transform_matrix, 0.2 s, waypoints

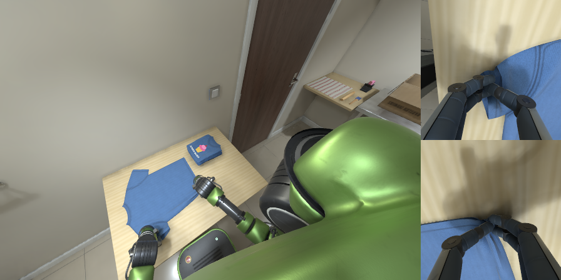R 377 -140 877, 0 0 -100, -100 4 0, 0, tips 0 -4 140, 12 6 144, -12 8 145. L 281 167 877, 0 0 -100, 100 10 0, 0, tips 0 -2 139, 12 -1 143, -12 -2 143. Base. Camera 96 -38 1737, 54 -32 -78, -50 -86 0
right matrix: -0.041 -0.999 -0.005 0.377 -0.999 0.041 0.001 -0.140 -0.001 0.005 -1.000 0.877; gripper: 0.000; thumb: 0.000 -0.004 0.140; index: 0.012 0.006 0.144; middle: -0.012 0.008 0.145
left matrix: -0.099 0.995 -0.001 0.281 0.995 0.099 -0.002 0.167 -0.002 -0.001 -1.000 0.877; gripper: 0.000; thumb: 0.000 -0.002 0.139; index: 0.012 -0.001 0.143; middle: -0.012 -0.002 0.143
base: 0.000 0.000 0.000

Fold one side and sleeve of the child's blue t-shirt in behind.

right matrix: -0.041 -0.999 -0.005 0.378 -0.999 0.041 0.001 -0.140 -0.001 0.005 -1.000 0.877; thumb: 0.000 0.015 0.129; index: 0.012 -0.011 0.135; middle: -0.012 -0.012 0.135
left matrix: -0.099 0.995 -0.001 0.282 0.995 0.099 -0.002 0.167 -0.001 -0.002 -1.000 0.878; thumb: 0.000 -0.018 0.128; index: 0.012 0.015 0.134; middle: -0.012 0.014 0.134
